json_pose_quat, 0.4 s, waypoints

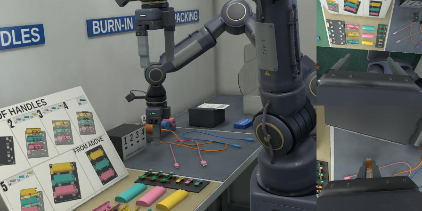R 545 -53 52, 2 1 -100, 33 -94 0, 15. L 354 241 360, 0 0 -100, 0 -100 0, 110. Base. Camera -200 1194 488, 50 -84 -21, -87 -49 -6
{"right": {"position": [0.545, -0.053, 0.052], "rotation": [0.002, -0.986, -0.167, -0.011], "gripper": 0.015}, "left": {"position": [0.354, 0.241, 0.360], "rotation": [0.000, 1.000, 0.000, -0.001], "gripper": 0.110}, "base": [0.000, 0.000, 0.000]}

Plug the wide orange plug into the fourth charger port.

{"right": {"position": [0.579, -0.081, 0.048], "rotation": [-0.002, -1.000, -0.011, -0.018], "gripper": 0.000}, "left": {"rotation": [0.000, 1.000, 0.000, 0.000]}}
